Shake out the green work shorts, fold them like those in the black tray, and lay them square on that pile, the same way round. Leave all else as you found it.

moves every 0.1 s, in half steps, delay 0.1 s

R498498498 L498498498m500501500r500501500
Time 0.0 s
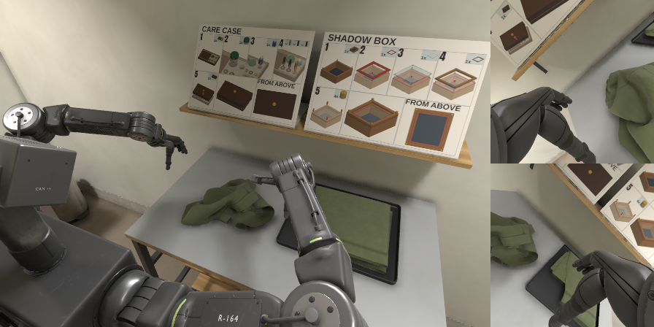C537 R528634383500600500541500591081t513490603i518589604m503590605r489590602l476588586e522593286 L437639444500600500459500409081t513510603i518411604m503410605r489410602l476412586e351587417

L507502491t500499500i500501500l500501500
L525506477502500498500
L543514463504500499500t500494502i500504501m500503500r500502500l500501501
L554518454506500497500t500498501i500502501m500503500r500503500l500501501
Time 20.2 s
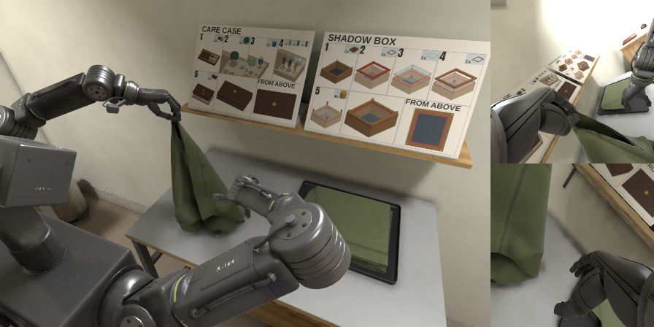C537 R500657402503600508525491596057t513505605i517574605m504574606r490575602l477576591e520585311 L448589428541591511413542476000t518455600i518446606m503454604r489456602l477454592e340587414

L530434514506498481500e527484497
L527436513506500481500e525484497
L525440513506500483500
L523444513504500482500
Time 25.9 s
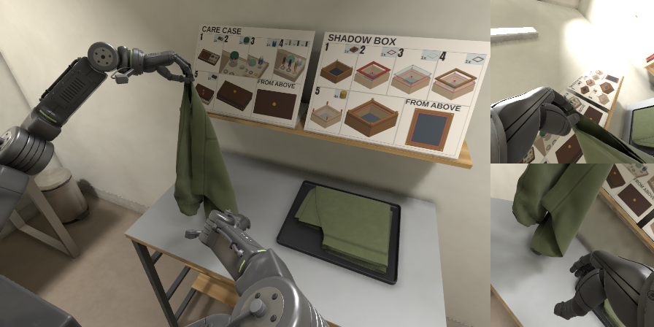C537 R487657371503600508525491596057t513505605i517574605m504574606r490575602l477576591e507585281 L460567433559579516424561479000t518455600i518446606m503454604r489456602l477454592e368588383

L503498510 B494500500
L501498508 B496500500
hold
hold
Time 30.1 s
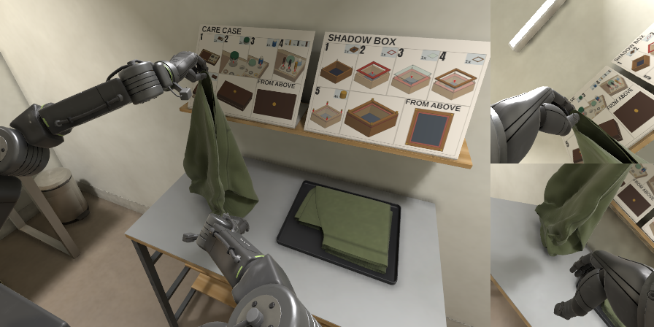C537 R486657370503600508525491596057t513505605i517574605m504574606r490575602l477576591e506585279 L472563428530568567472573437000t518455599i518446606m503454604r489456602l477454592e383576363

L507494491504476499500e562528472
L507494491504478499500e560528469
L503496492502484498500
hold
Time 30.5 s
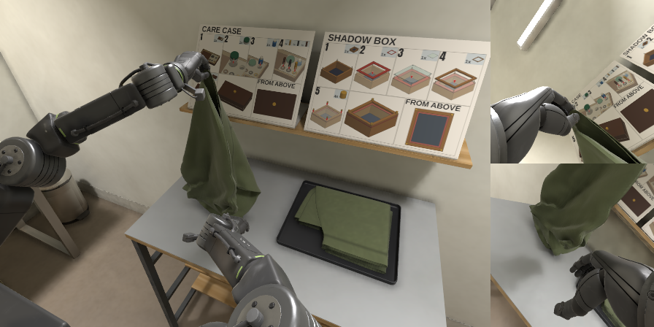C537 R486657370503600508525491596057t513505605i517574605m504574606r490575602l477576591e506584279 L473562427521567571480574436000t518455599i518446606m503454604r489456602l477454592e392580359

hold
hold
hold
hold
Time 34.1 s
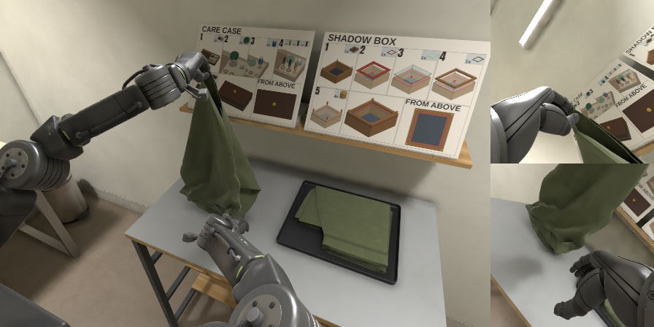C537 R486657370503600508525491596057t513505605i517574605m504574606r490575602l477576591e506584280 L473562427521567571481574436000t518455599i518446606m503454604r489456602l477454592e392580358

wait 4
R502498498500502500500
R521494493504510501500
R550488484510524501500e509512465
R584482470518540502500e512520439
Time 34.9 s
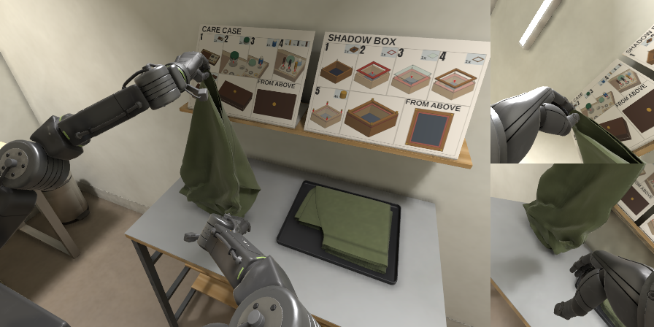C537 R490656369503599510530490595057t513505605i517574605m504574606r490575602l477576591e507586277 L473562427521567571481574436000t518455599i518446606m503454604r489456602l477454592e392580358

R614482456526554505500e514534421
R634486444533568510500e521556402
R639494435540576517500e522580394
R631510434549582524500e523606398
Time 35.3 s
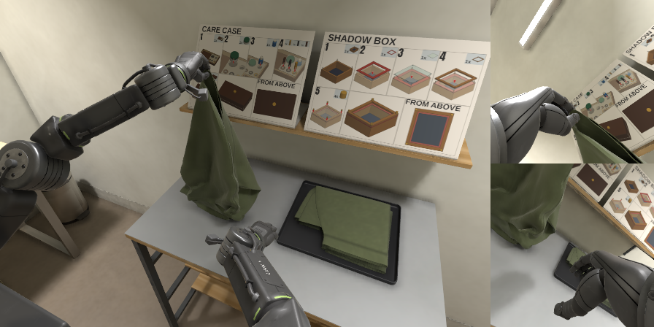C537 R510654362503597526561478576057t513505605i517574605m503574606r490575602l477576591e510594262 L473562427521567571481574436000t518455599i518446606m503454604r489456602l477454592e392580358

R608526445556580531500e521630412 L494498497
R573542467564574538500e520652440
R532548500569564541500e519670474 Le502502500
R487544537575552544500e518674514
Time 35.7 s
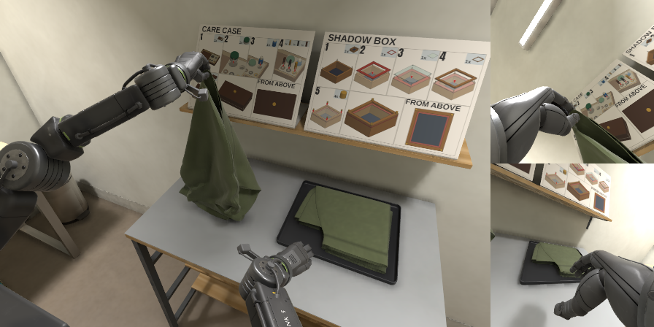C537 R525659356502583556590475535057t513505605i517574605m504574606r490575602l477576591e513616249 L473562427521567571481574436000t518455599i518446606m503454604r489456602l477454592e393580358

R444530574577540542500e515674556
R407510599578526540500e511652588
R383482610576512536500e504622611
R367458608573500531500e499590621
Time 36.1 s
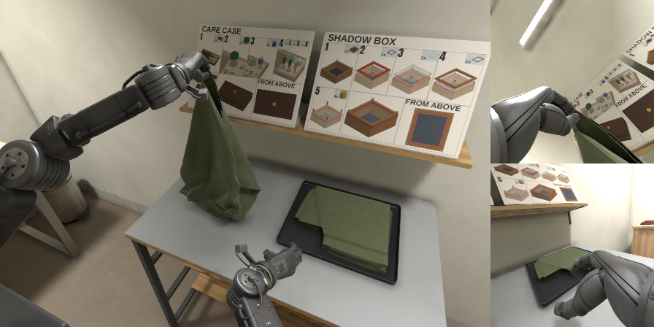C537 R514661371499551586599488508057t513505605i517574605m504574606r490575602l477576591e515642260 L473562427521567571481574436000t518455599i518446606m503454604r489456602l477454592e392580359

R363444595567492527500e495562618
R371440578558488521500e492538610
R390444557548488516500e492520592
R417454538535490510500e493508568
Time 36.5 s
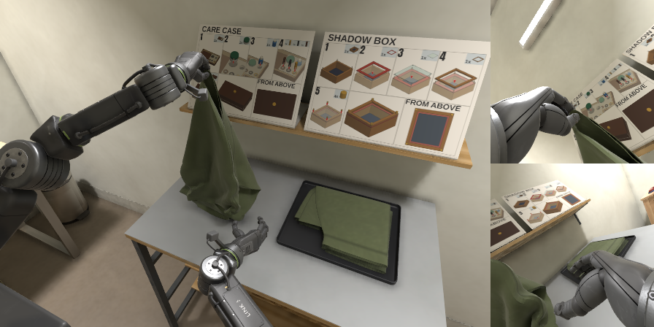C537 R493651386490518598599498510057t513505605i517574605m504574606r490575602l477576591e514650279 L473562427521567571481574436000t518455599i518446606m503454604r489456602l477454592e392580359

R449470520521492507500
R475484507
R490494501
hold
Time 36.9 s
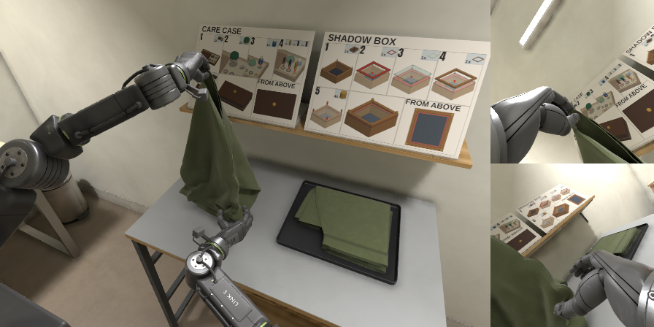C537 R487647389486509599599500514057t513505605i517574605m504574606r490575602l477576591e513650284 L473562427521567571481574436000t518455599i518446606m503454604r489456602l477454592e392579359

hold
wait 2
R514496500500496500500
R534494502500490500500t500499500e507494465
R552492507500486500500e508490455
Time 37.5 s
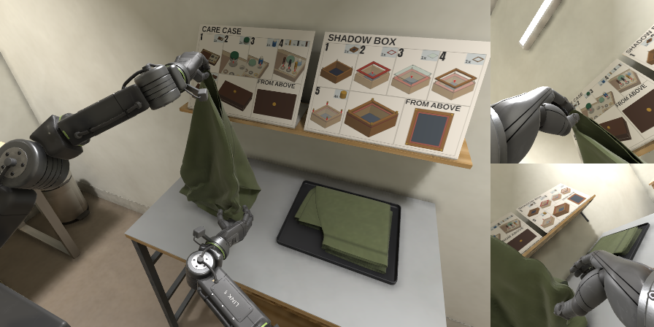C537 R489647389484509598599500516057t513505605i517574605m504574606r490575602l477576591e514650282 L473562427521567571481574436000t518455599i518446606m503454604r489456602l477454592e392579359

R559494510500482500500e506492450
R560494518500480498500e503494462
R559494528500476498500e501498474
R553494539500476498500e499506494
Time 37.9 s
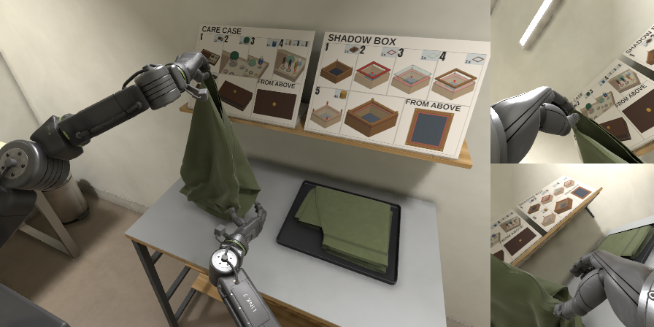C537 R498647392473509596596500527058t513504605i517574605m504574606r490575602l477576591e515649275 L473562427521567571481574436000t518455599i518446606m503454604r489456602l477454592e392580359

R551496547500476500500e497510510
R544498550500476500500e495514524
R538498551500478500500e494514531
R530496548500482500500e495510538
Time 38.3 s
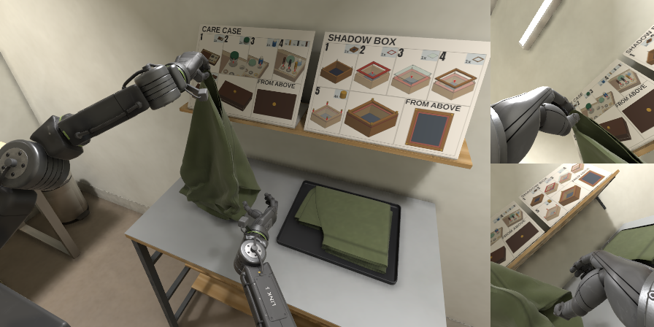C537 R506646400460509591592500540058t513504605i517574605m504574606r490575602l477576591e514650277 L473562427521567571481574436000t518455599i518446606m503454604r489456602l477454592e392580359

R524496545500484500500e495508540
R514496530e496504530
Re498502518
R499496504
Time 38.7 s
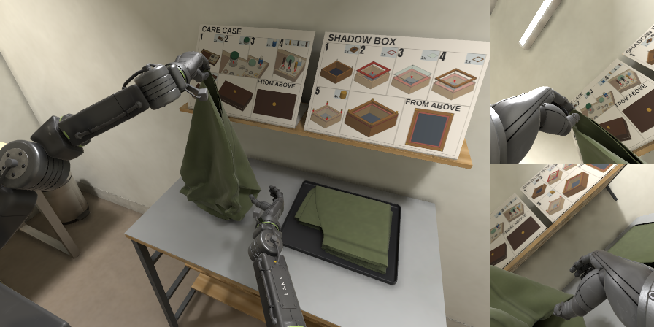C537 R510646406453509588588500547058t513504605i517574605m504574606r490575602l477576591e513651282 L473562427521567571481574436000t518455599i518446606m503454604r489456602l477454592e392580358

hold
hold
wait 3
R494498497
hold
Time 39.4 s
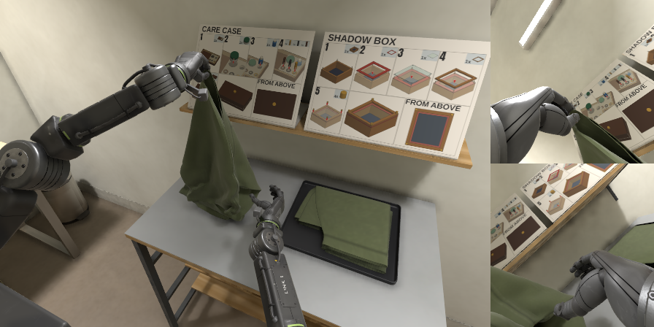C537 R509646406454509588589500547058t513504605i517574605m504574606r490575602l477576591e513651282 L473562427521567571481574436000t518455599i518446606m503454604r489456602l477454592e392580358

hold
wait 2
R490496501
R483496504
R477494505
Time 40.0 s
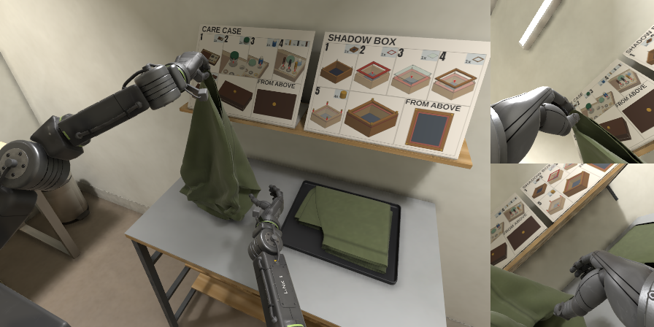C537 R508646406454509588589500547058t513504605i517574605m504574606r490575602l477576591e513651283 L473562427521567571481574436000t518455599i518446606m503454604r489456602l477454592e392580358

R473494505
R469492504
R467494504
R465494504
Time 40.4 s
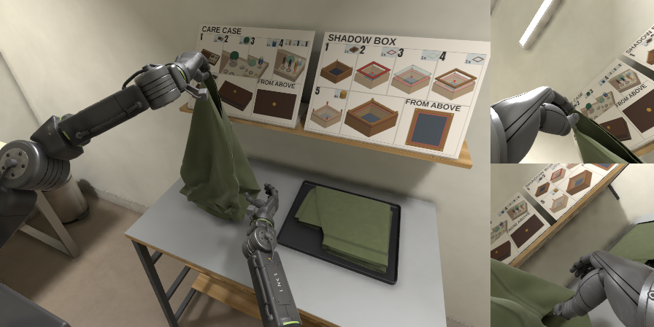C537 R504645407454509588589500546058t513504605i517574605m504574606r490575602l477576591e513653284 L473562427521567571481574436000t518455599i518446606m503454604r489456602l477454592e392580358

R464496501
R460496499
R460496497502502500500
R456496494502504500500
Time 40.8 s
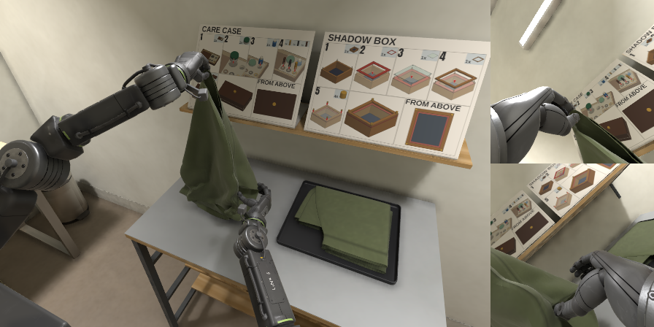C537 R498645407454509588589500546058t513504605i517574605m504574606r490575602l477576591e512655286 L473562427521567571481574436000t518455599i518446606m503454604r489456602l477454592e392580358

R456498494500506500500e490516513
R458498499500508500500e490514517
R459498503500510500500
R461498507500512500500
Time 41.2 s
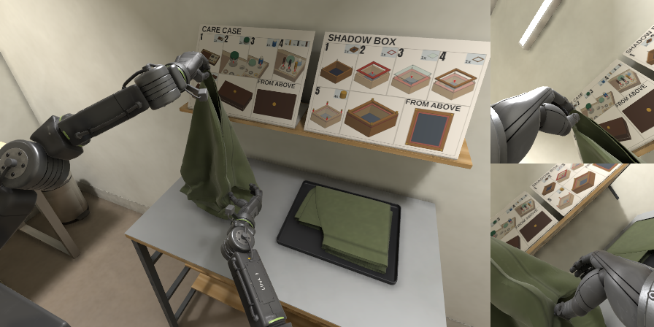C537 R492645407458509590591500542058t513504605i517574605m504574606r490575602l477576591e510658288 L473562427521567571481574436000t518455599i518446606m503454604r489456602l477454592e392580359

R465498510500514500500t500501500r500498500l500499500
R472498513500516500500r500499500l501500500
R478498513500516500500t500502500i500499500m500499500r500499500l500499500
R486498516500518500500t500506500i500497500m500498499r500495500l500495500
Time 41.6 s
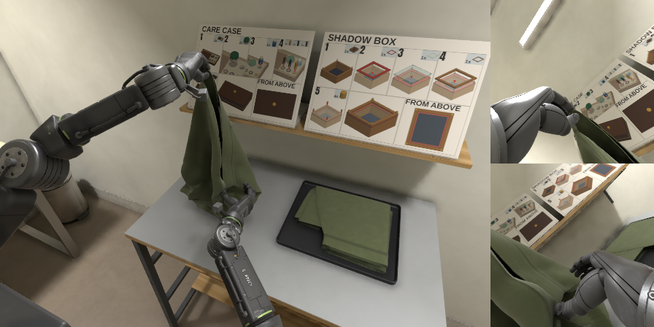C537 R488645410466509593594500534057t513505605i517574605m504574606r490574602l477575591e506662294 L473562427521567571481574436000t518455599i518446606m503454604r489456602l477454592e392580359

R492498519500516498500t500501500i500499500m500499500r500499500l500499500
R494498515l500502500
R497498508500506500500r500502500l500501500
Rl500501500
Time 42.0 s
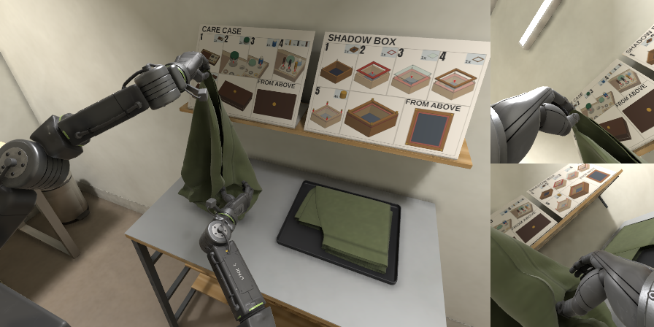C537 R487645412472509596596500528054t512506605i517573605m504573606r490573602l477575592e504664298 L473562427521567571481574436000t518455599i518446606m503454604r489456602l477454592e392580359

hold
hold
R496498499
hold
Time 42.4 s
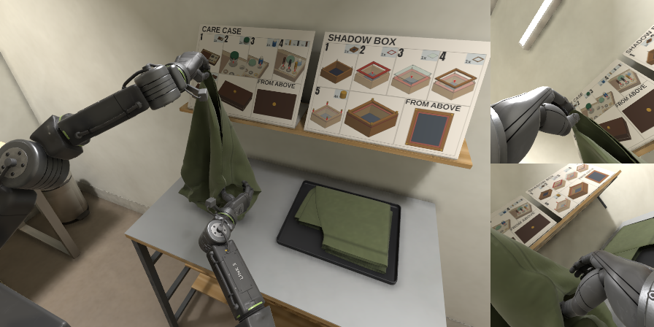C537 R487645412473509596596501527054t512506605i517573605m504573606r490573602l477575592e504664298 L473562427521567571481574436000t518455599i518446606m503454604r489456602l477454592e392579359

hold
hold
hold
hold
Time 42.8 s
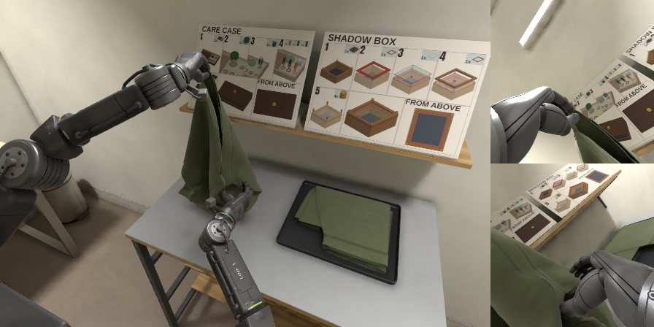C537 R487645412473509596596500527054t512506605i517573605m504573606r490573602l477575592e503664299 L473562427521567571481574436000t518455599i518446606m503454604r489456602l477454592e392580359

hold
hold
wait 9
L488508500
L481516504
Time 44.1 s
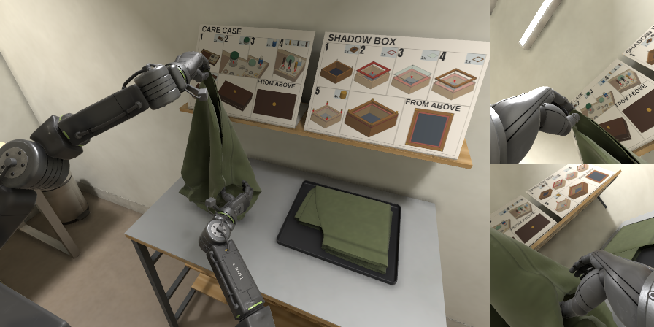C537 R487645412473509596596500527054t512506605i517573605m504573606r490573602l477575592e503664299 L473562427521567571481574436000t518455599i518446606m503454604r489456602l477454592e392579359

L475524507498500500500
L471526508
L471528508496500501500
L469530508
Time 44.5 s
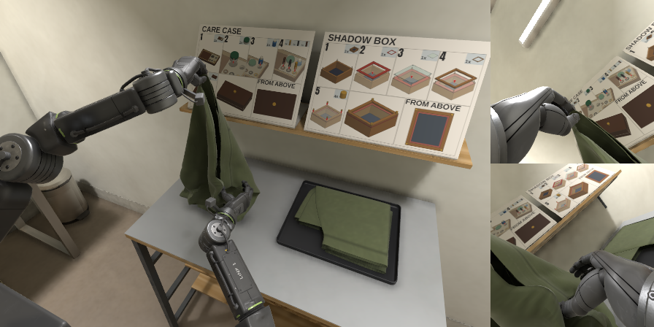C537 R487645412473509596596500527054t512506605i517573605m504573606r490573602l477575592e503664299 L470566428521567571482574435000t518455599i518446606m503454604r489456602l477454592e385578364

L465528510496500501500
L462528511
L458526515496500499500
L454524516
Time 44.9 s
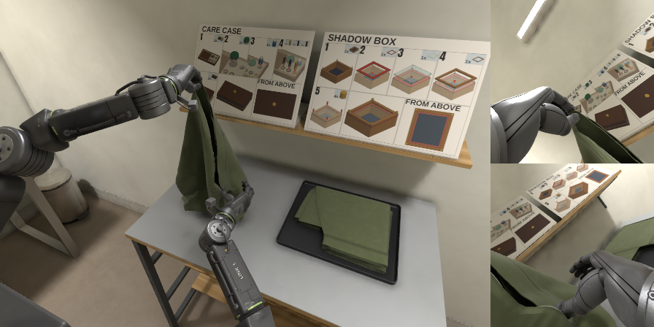C537 R487645412473509596596500527054t512506605i517573605m504573606r490573602l477575592e503664298 L465571430520569570481573434000t518455599i518446606m503454604r489456602l477454592e377577369

L451524518498500502500
L449524520498500502500
L447524519
L445522521
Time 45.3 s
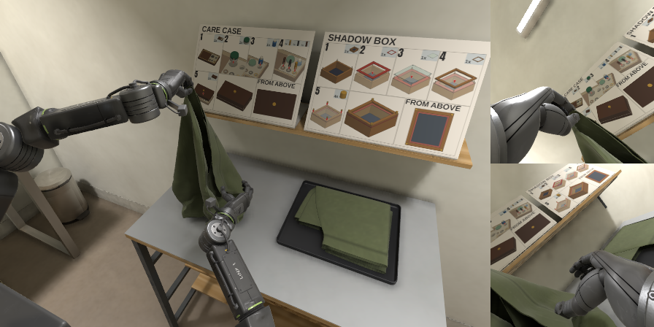C537 R487645412473509596596500527054t512506605i517573605m504573606r490573602l477575592e504664298 L457576434520570569480572433000t518455599i518446606m503454604r489456602l477454592e369577374

L445520521498500500500
L445518521
L447514519498500502500e454504514
L447512518498500502500e456502511
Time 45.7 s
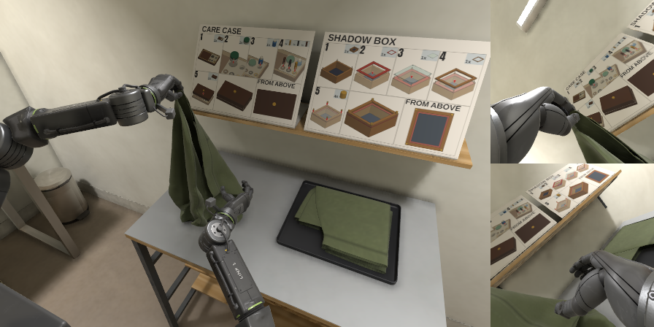C537 R487645412473509596596500527054t512506605i517573605m504573606r490573602l477575592e504664298 L449579438520570568480571433000t518455599i518446606m503454604r489456602l477454592e360578377

L449510518
L452506516498500500500
L456504517
L458502515498500500500
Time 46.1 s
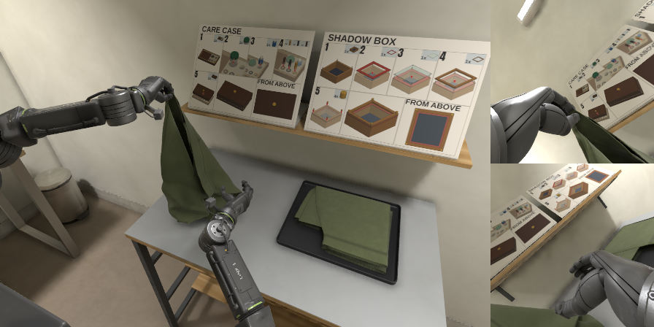C537 R487645412473509596596500527054t512506605i517573605m504573606r490573602l477575592e504664299 L441581441520571567480570432000t518455599i518446606m503454604r489456602l477454592e353579379

L460502515
L464500514
L473498509
L486498502
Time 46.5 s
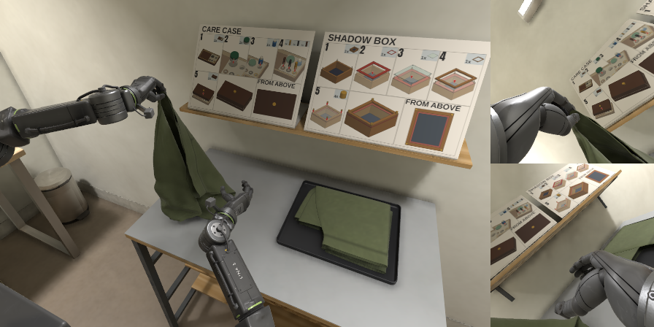C537 R487645412473509596596500527054t512506605i517573605m504573606r490573602l477575592e504664299 L435582444520572567480570431000t518455599i518446606m503454604r489456602l477454592e348580380

hold
hold
hold
hold
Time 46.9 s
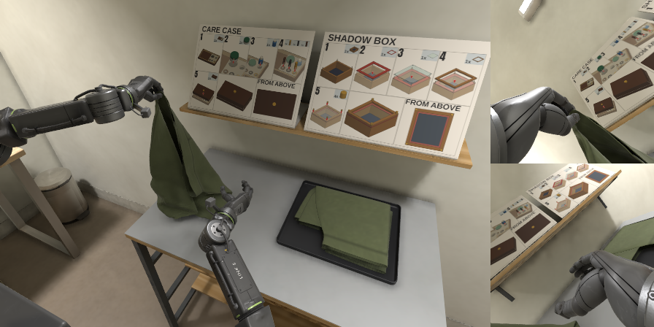C537 R487645412473509596596500527054t512506605i517573605m504573606r490573602l477575592e504664299 L434582444520572567480570431000t518455599i518446606m503454604r489456602l477454592e347580380

hold
L498498498
hold
hold
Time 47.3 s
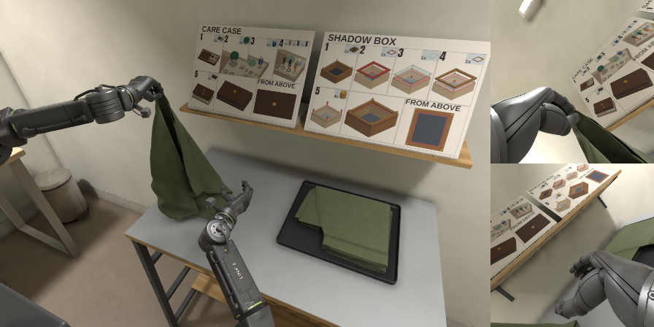C537 R487645412473509596596500527054t512506605i517573605m504573606r490573602l477575592e504664299 L434582444520572567480570431000t518455599i518446606m503454604r489456602l477454592e347580380

hold
hold
L498496498
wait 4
R489504491501500492500l500499500
R478512483502500486500t500501500
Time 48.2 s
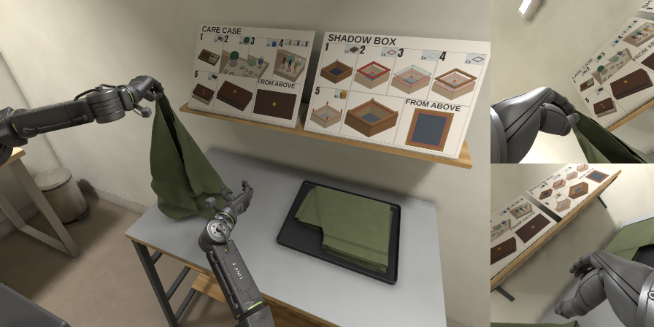C537 R487645412473509596596500527054t512506605i517573605m504573606r490573602l477575592e504664298 L434582444520572567480570431000t518455599i518446606m503454604r489456602l477454592e347580380

R469520478503502480500i500499500m500499500
R467522478503502480500t501500500i501500500r500499500e493516489
R463522477503502478500t500505500i500497500m500498500e493516491
R460522479503500476500t500501500i500499500l500499500
